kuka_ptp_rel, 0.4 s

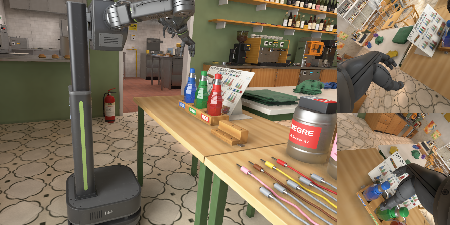R joints 106 47 -106 123 63 -61 65, 494 -104 1087, 1 0 -100, 94 34 1, 81, tips 12 -9 103, 21 88 105, 5 89 105, -8 33 54, -18 32 50. L joints 122 66 -108 98 101 -63 6, 544 300 1204, 0 -1 -100, -90 44 0, 44, tips 13 -11 104, 20 -68 106, 6 -67 105, -9 -34 56, -18 -33 50. Torso joints 791. Base. Camera -159 -1330 1123, 40 88 -28, 92 -40 5

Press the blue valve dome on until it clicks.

R: PTP_REL {A1 3.07, A2 3.53, A3 2.09, A4 13.54, A5 0.50, A6 -6.59, A7 8.17}
R: SET_ring({ring_x -0.8, ring_y 0.3, ring_z 1.0})
L: PTP_REL {A1 -0.02, A2 -0.08, A3 0.01, A4 -0.17, A5 0.08, A6 -0.02, A7 -0.10}
